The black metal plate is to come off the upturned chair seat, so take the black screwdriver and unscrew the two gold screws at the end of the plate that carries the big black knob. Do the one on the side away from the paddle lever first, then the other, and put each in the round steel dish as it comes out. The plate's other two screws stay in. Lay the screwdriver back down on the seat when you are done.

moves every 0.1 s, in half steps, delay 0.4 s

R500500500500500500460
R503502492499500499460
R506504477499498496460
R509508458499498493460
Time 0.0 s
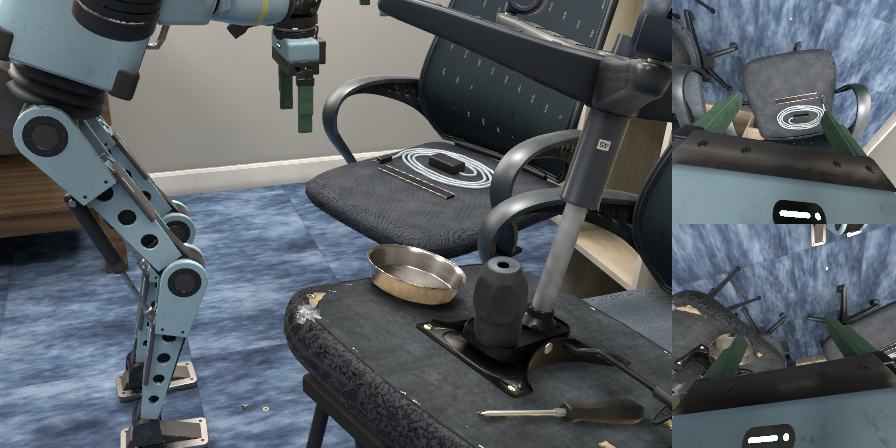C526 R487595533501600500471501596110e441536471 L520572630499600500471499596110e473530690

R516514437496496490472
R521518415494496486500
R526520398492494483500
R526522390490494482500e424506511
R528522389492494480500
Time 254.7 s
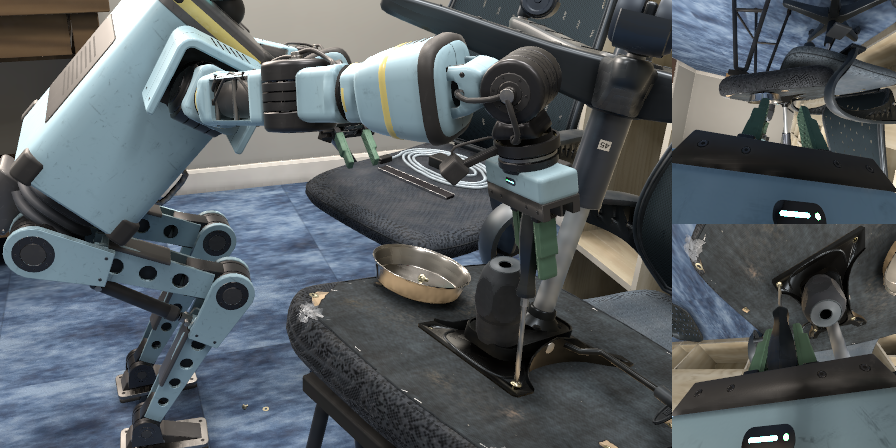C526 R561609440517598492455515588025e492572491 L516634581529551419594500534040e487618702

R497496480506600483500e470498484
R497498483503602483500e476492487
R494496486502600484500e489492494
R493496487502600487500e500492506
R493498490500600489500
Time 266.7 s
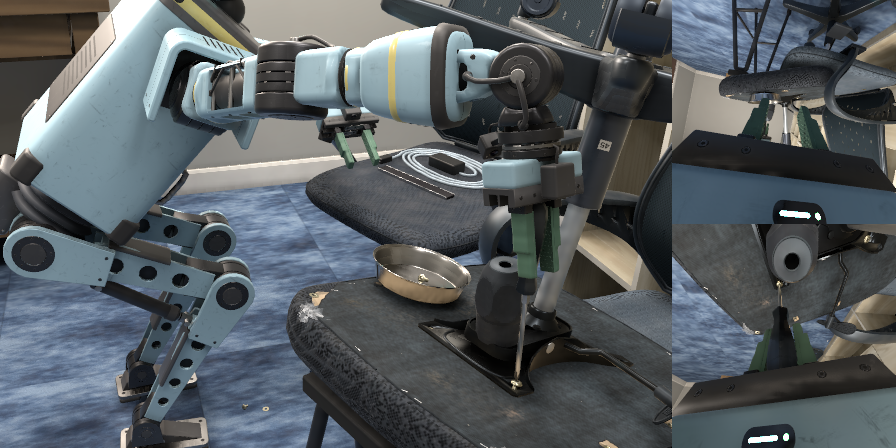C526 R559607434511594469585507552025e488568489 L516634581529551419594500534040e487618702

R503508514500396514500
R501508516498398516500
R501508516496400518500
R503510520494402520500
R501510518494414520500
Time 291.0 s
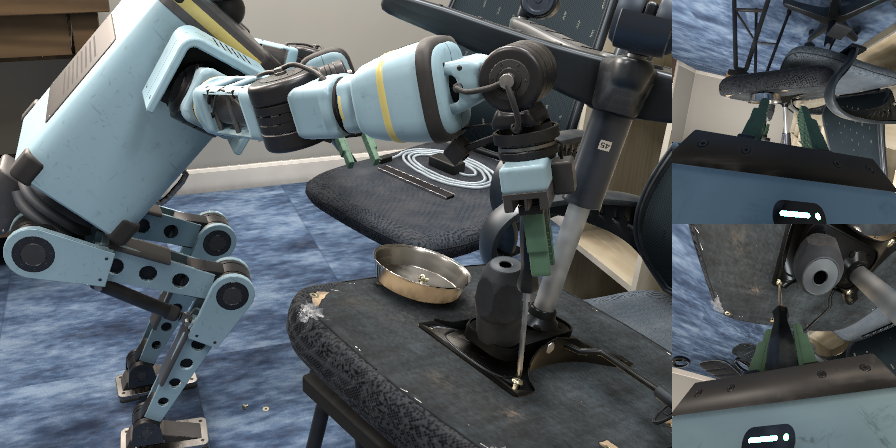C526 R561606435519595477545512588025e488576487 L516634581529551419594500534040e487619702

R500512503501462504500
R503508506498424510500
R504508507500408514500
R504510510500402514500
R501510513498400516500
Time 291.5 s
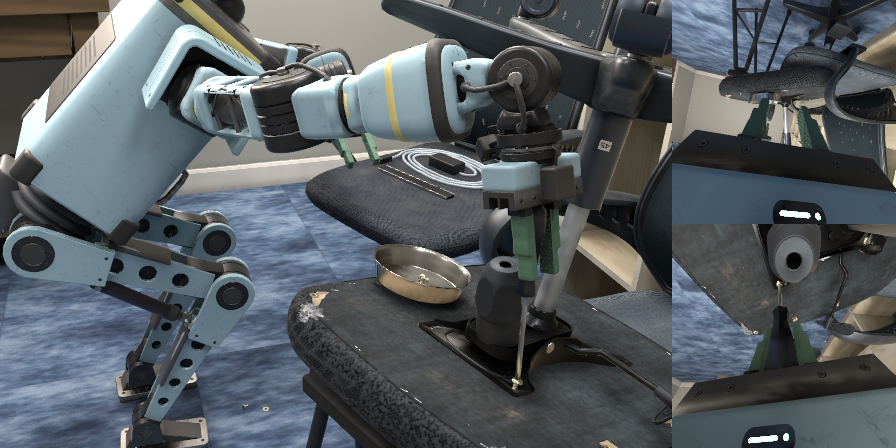C526 R560607434514595471575509565025e487577486 L516634581529550419594500534040e487618702

R500510514497402517500
R501512516494402520500
R503512517493408521500
R501510510494444514500
R499508501497478506500
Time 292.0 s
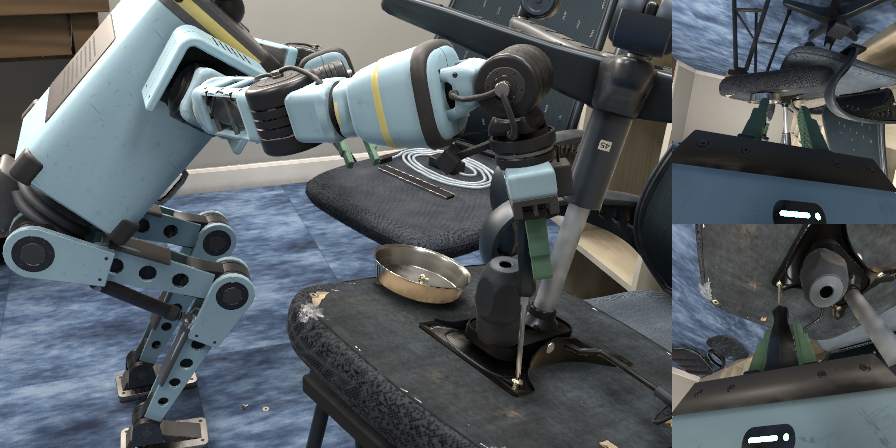C526 R561608437522597487496514599025e488576487 L516634581529551419594500534040e487618702

hold
hold
R500500497500504500500
R501492496500516497500
R502488490503546492500
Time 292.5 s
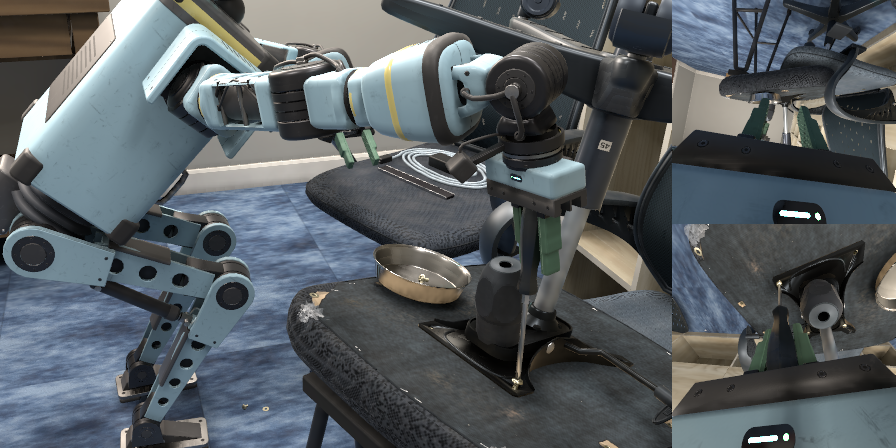C526 R561608440518598492454515587025e493574491 L516634581529550419594500534040e487618702

R499490484504574484500
R499494482506590483500
R497498483504592484500
R497496486502592487500
R494498486502592487500
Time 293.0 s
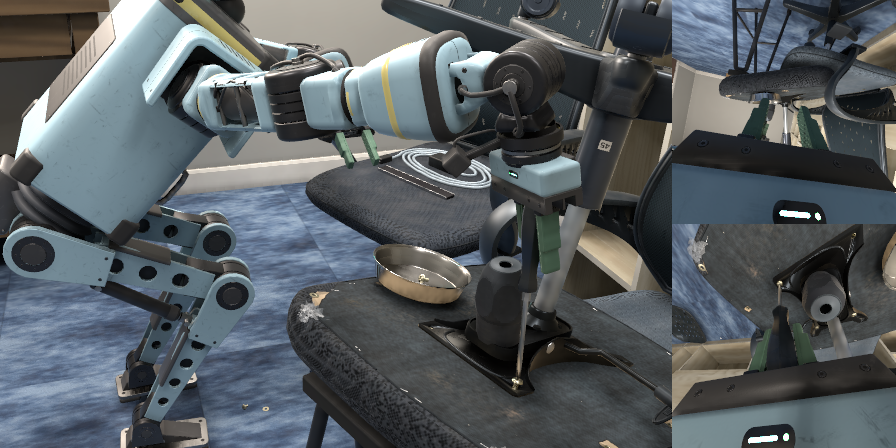C526 R561606438521597488485516598025e490574488 L516634581529551419594500534040e487618702

R493498490502592487500
R492500491502586490500
R494508494500552494500
R497514500500512500500
R500512503501464504500
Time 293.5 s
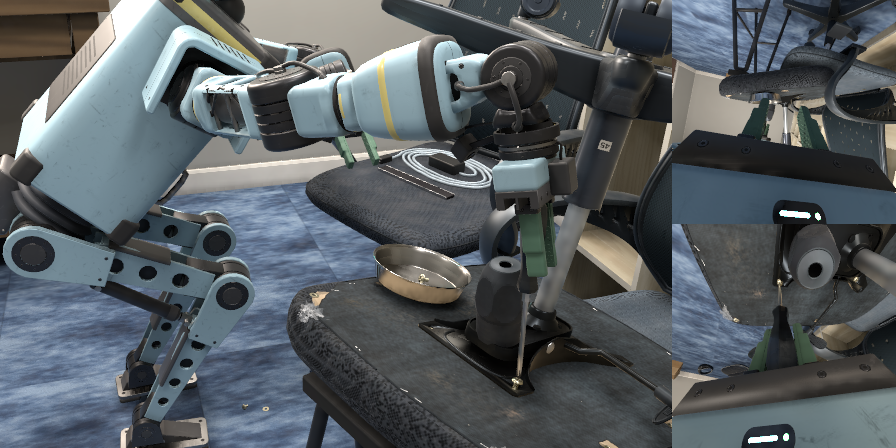C526 R560606434516595473567510574025e488576487 L516634581529551419594500534040e487618702

R503508506500424508500
R503510509498406513500
R504510510498404516500
R503510511498404516500
R501510513497402517500
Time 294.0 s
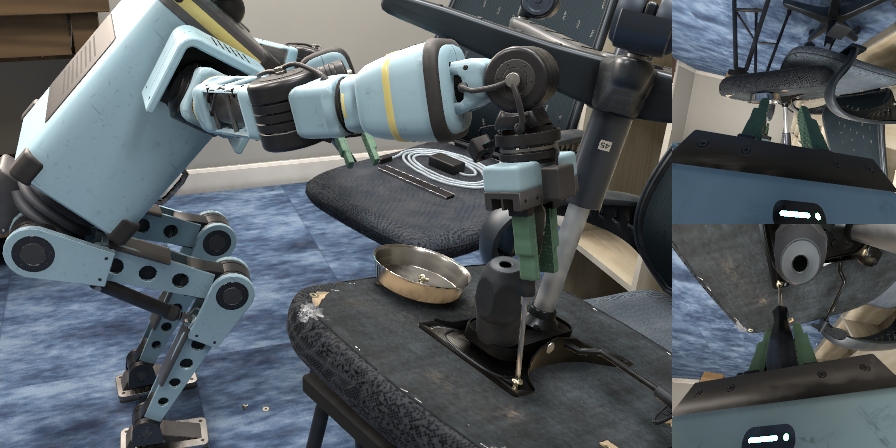C526 R560607434517595474563510577025e486577486 L516634581529550419594500534040e487618702

R501512516494402520500
R503510517493410521500
R501502510496448513500
R501492501499494501500
R499488490503540492500
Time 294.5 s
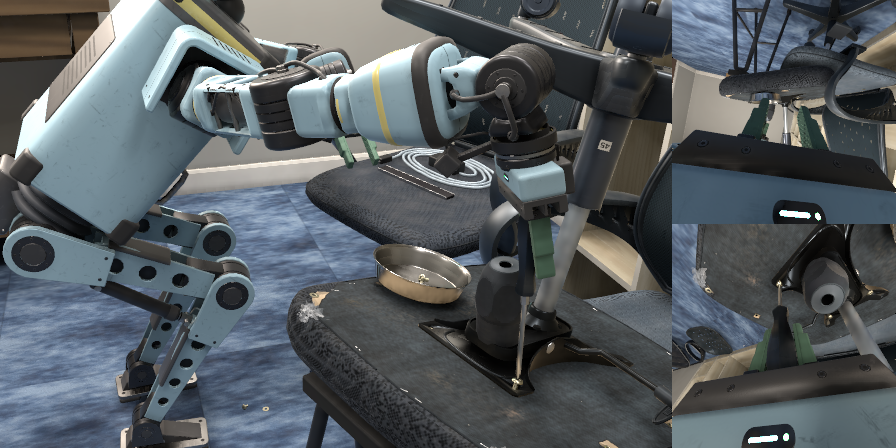C526 R561608439521597489478515596025e490575488 L516634581529550419594500534040e487618702

R499490484504574484500
R499494482504590484500
R497496483504592484500
R496496487503592486500e489514489
R494498489502592487500
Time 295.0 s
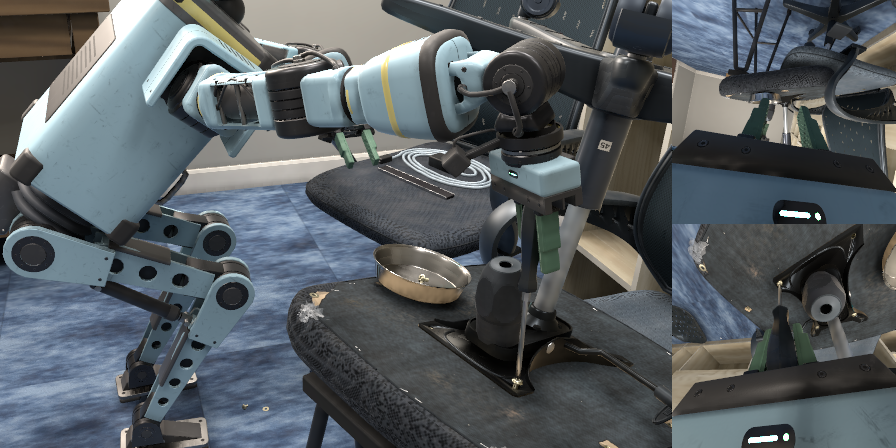C526 R561606438520597489477515596025e492573490 L516634581529551419594500534040e487618702

R494500489500590489500
R494500491500584489500
R494508494501554493500
R496514499500512500500
R500512503501464504500
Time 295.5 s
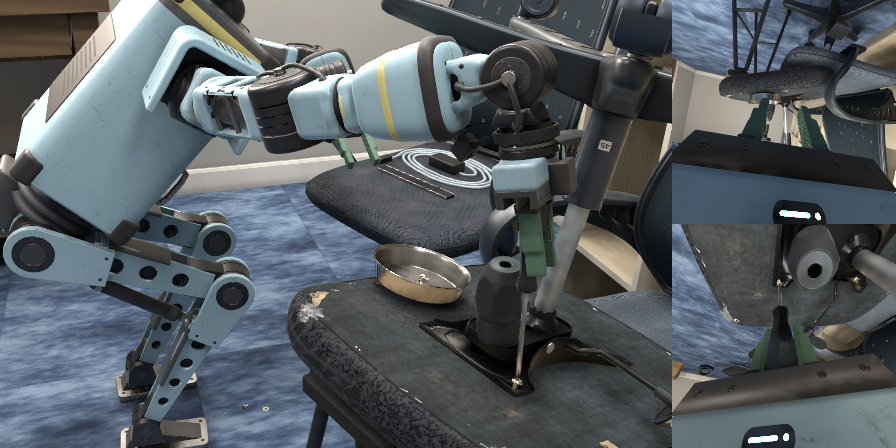C526 R560606434517595474560511580025e488576486 L516634581529551419594500534040e487619702

R503508506500426508500
R503508509498408513500
R504508510498404516500
R501508513497402517500
R500510514497402517500
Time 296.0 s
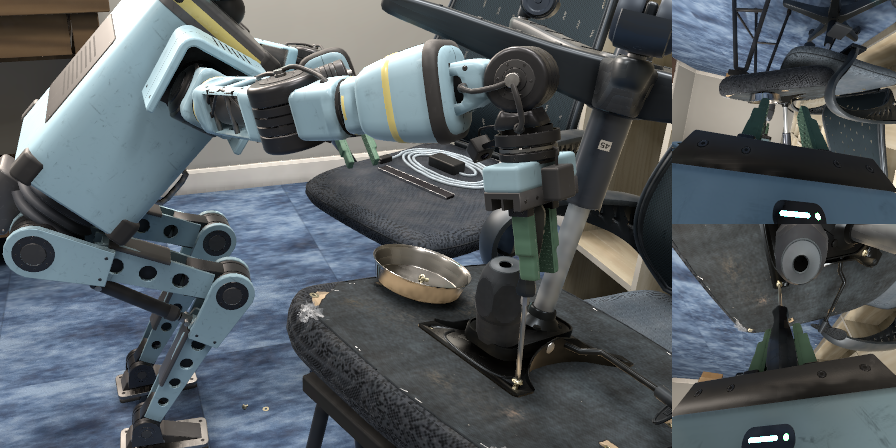C526 R560607434517595474563510577025e487577486 L516634581529550419594500534040e487619702

R501510516494402520500
R503510517494412520500
R501500510496450513500
R501492501499494501500
R500488492503540492500
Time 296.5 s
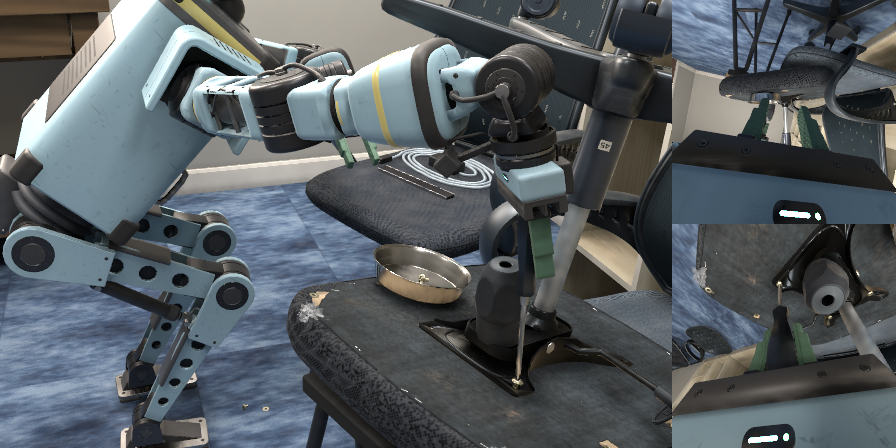C526 R561608438521597489477515596025e490575488 L516634581529550419594500534040e487619702

R499490484504574484500
R499494482504590484500
R497496483504592484500
R496496487503592486500
R494498489502592487500
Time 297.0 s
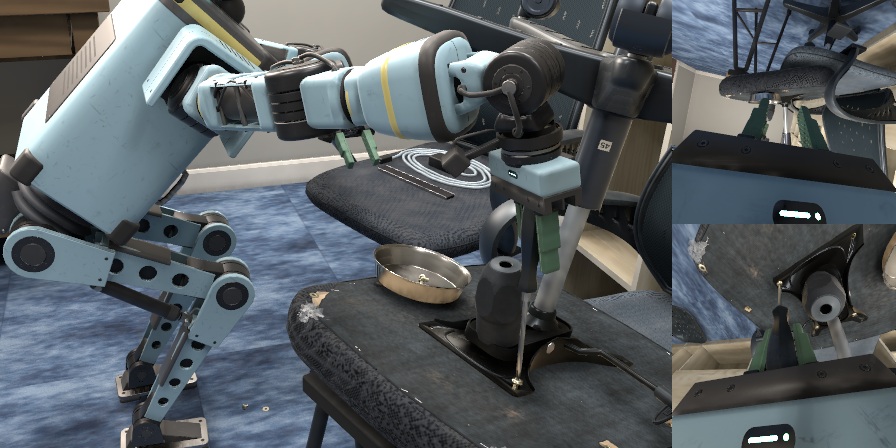C526 R561606438521597488485515598025e490574489 L516634581529551419594500534040e487619702

R493498490502590490500
R494500491502582490500
R494508494500552494500
R497516497499512499500
R500512503500464503500
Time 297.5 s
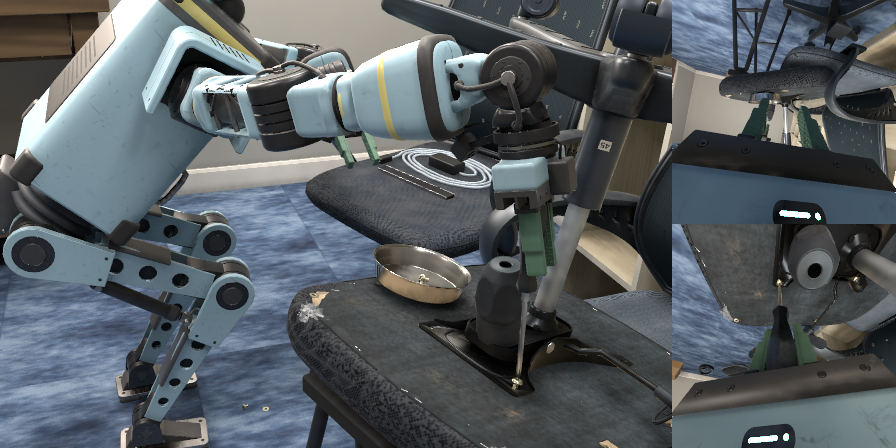C526 R560606434516595473566510574025e488575487 L516634581529551419594500534040e487619702

R503508506500426508500
R504508507500408514500
R504508510498404516500
R501508513497404514500
R500508514496404516500
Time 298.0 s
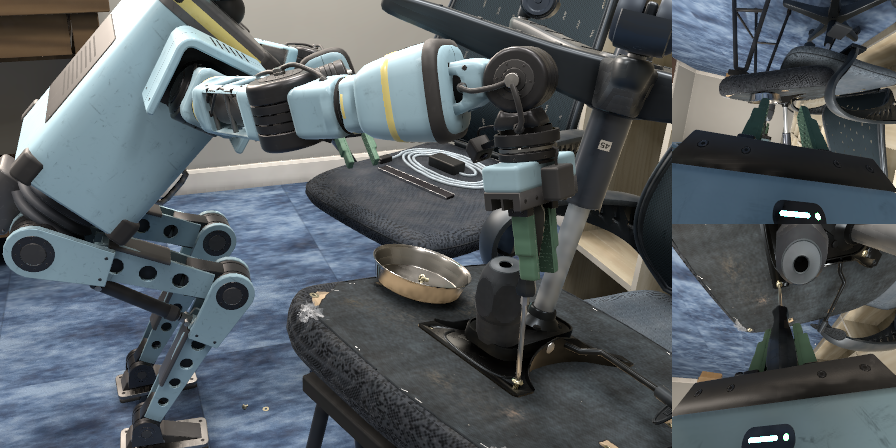C526 R560607434518595474563510577025e486577485 L516634581529551419594500534040e487619702

R501510516494404520500
R503508517493412521500
R503500511496450513500
R501492501499494501500
R500488492501540493500
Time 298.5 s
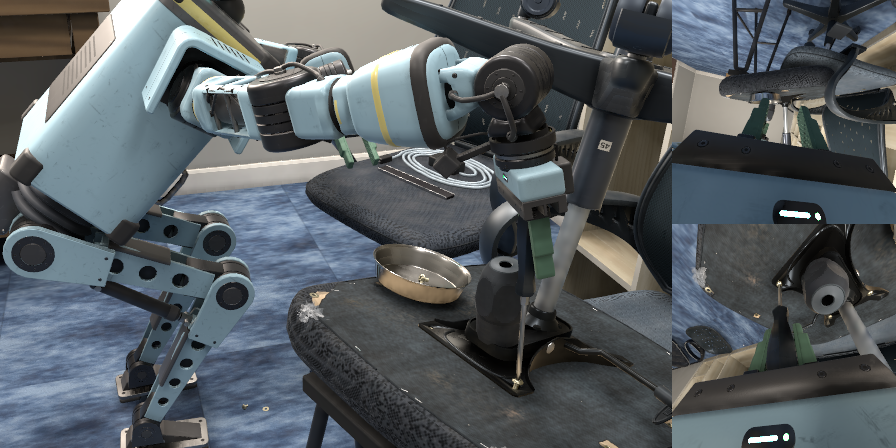C526 R561608438521597489478515596025e490575488 L516634581529551419594500534040e487619702

R499490484506574486500
R499494482506588483500
R497496483504590484500
R496496487502590487500
R494498489502592487500
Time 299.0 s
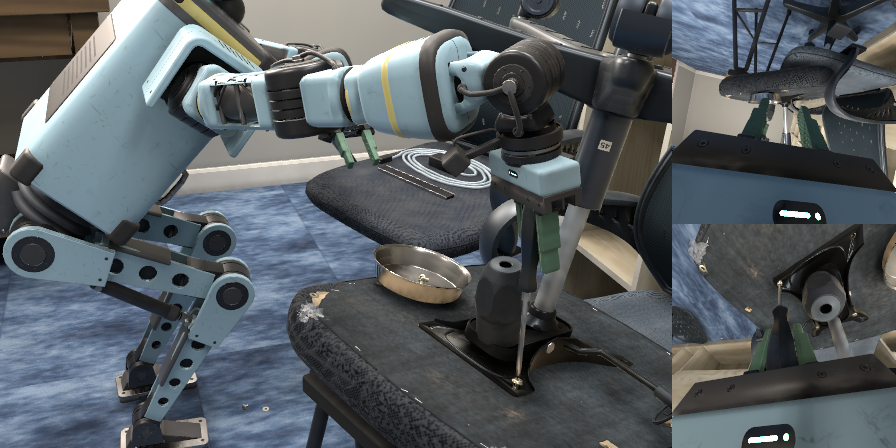C526 R561606438520597488486515598025e491574489 L516634581529551419594500534040e487619702

R494498489500590489500
R494500491502584490500
R496506496500552494500
R496514499499512499500
R500512503500464503500
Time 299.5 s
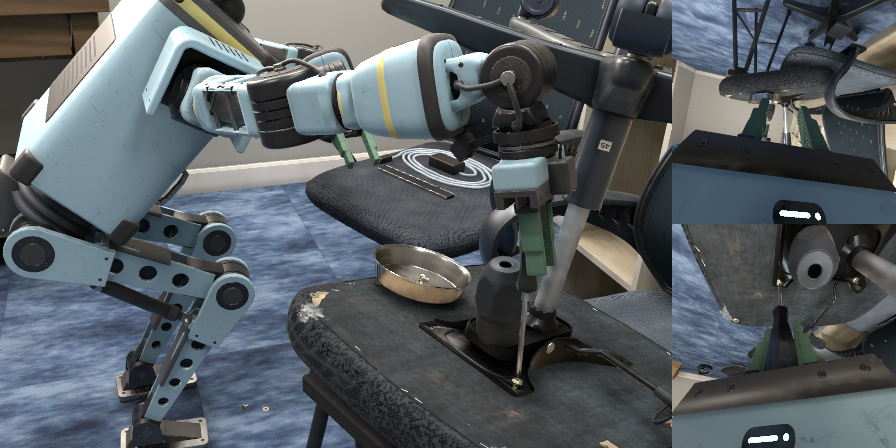C526 R560606434517595474559511580025e487575486 L516634581529551419594500534040e487619702

R503508506500428508500
R504508507500410514500
R504508510500404514500
R501508513498404516500
R500508514494404517500
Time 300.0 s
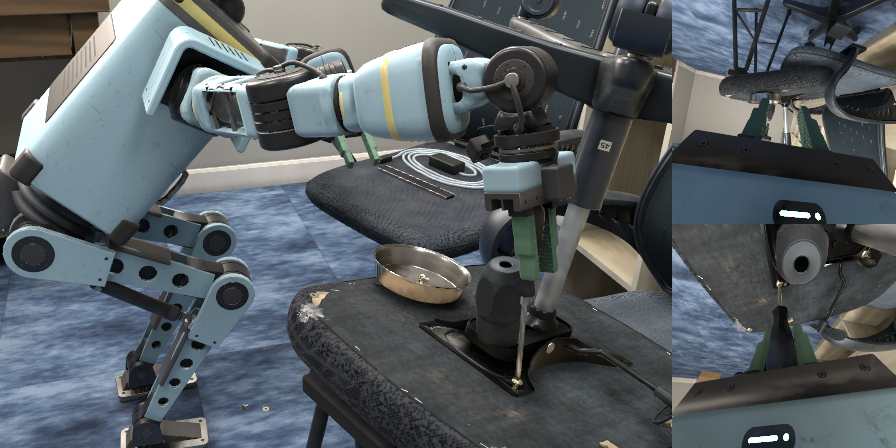C526 R560607435518595474563510577025e486576486 L516634581529551419594500534040e487619702

R501510516493404518500
R503510517494412520500
R501508510494444514500
hold
hold
